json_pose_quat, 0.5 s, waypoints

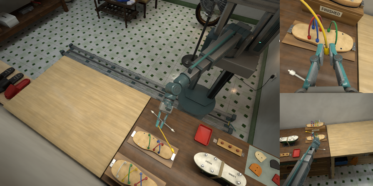R 797 -143 123, 84 12 -53, 27 -94 22, 12. Base. Camera 1109 -62 947, -45 -31 -84, -55 84 -1
{"arm": {"position": [0.797, -0.143, 0.123], "rotation": [0.027, 0.858, 0.175, 0.483], "gripper": 0.012}, "base": [0.000, 0.000, 0.000]}

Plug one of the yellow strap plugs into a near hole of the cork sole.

{"arm": {"position": [0.850, -0.139, 0.078], "rotation": [-0.015, 0.836, 0.020, 0.548], "gripper": 0.000}, "base": [0.000, 0.000, 0.001]}
